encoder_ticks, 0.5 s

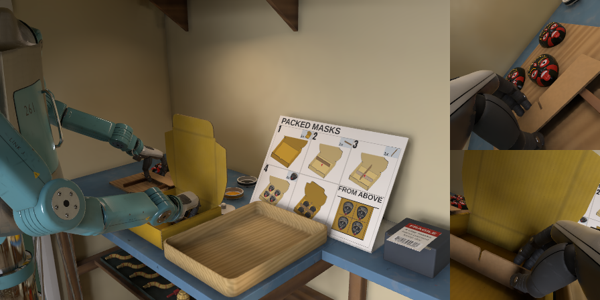R joints 28 -2 -58 59 54 -15 -7, 424 161 41, -2 56 -83, 78 53 34, 12, tips 15 34 124, 24 61 125, 6 60 125. L joints -19 50 -2 90 0 -42 65, 342 569 27, 3 19 -98, -81 -57 -14, 38, tips 15 -21 124, 21 -73 125, 4 -74 125. Torso joints 407. Base. Camera 396 -957 571, 13 95 -29, 99 -14 -3
2367,2029,1386,2717,2665,1882,1968,12,15,34,124,24,61,125,6,60,125,1835,2612,2024,3073,2047,1566,2785,38,15,-21,124,21,-73,125,4,-74,125,407,0,0,2048

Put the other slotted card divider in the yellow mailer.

2367,2029,1386,2717,2664,1881,1968,12,15,34,124,24,60,125,6,61,125,1836,2611,2025,3073,2045,1566,2786,14,16,-36,122,21,-63,123,4,-66,123,407,0,0,2048
